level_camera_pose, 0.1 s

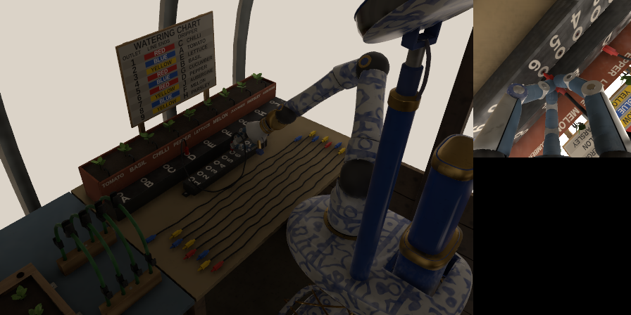R -18 965 1308, -71 68 20, -63 -73 24, 2, tips 0 -2 144, 12 4 146, -10 5 146. Base. Camera 1037, -1 62 79, 100 1 0
R496741577429568520437427524002t500500500i500500500m500500500 B500500500

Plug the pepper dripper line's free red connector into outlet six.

R495743577429568519437427525002t500510494i481491487m519490487
